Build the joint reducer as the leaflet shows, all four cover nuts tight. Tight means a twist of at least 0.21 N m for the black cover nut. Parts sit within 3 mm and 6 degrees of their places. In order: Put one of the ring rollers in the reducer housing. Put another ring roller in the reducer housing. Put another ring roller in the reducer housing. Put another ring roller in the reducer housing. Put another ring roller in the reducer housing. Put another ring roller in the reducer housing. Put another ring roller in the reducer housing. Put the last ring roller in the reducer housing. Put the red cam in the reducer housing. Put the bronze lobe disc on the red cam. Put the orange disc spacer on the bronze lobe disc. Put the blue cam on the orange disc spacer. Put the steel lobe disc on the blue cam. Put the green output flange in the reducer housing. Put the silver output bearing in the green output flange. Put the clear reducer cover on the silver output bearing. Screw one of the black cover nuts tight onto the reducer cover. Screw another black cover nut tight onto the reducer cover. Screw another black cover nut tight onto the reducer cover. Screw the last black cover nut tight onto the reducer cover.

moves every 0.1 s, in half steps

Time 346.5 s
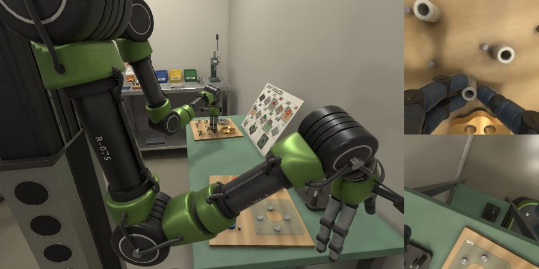C524 R571587327517598500416515448126t500425646i512574647m488574647e473580323 L515621541500600500525500597007t500513646i512488648m488489647e460577455

L498492500t500494497i500504497m500503498
L498482500t500492496i500505497m500504497
L498468498
L505456488500502500500i500506498m500505498
L516448471500504500500t500494498
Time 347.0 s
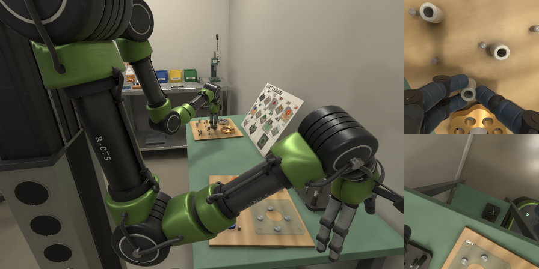C524 R571587327517598500416515448126t500425646i512574647m488574647e473580323 L515616540500600500525500597006t500511645i512488647m488489646e460577455

L534454443500510502500
L554466412500516502500
L570480387500520502500
L581486370498524500500
L585488364498524500500
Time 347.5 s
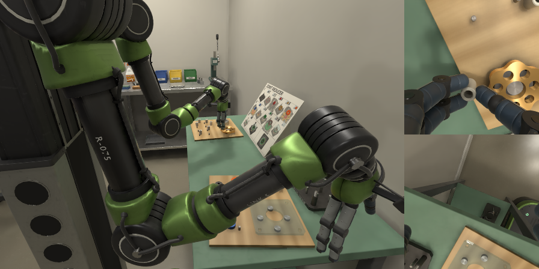C524 R571587327517598500416515448126t500425646i512574647m488574647e473580323 L527610523499600501536500593006t500512645i512488647m488489646e460578449

L585488362498526500500
L586488360498526500500
L586490360498526500500
L586490360498526500500
L587490362498524500500
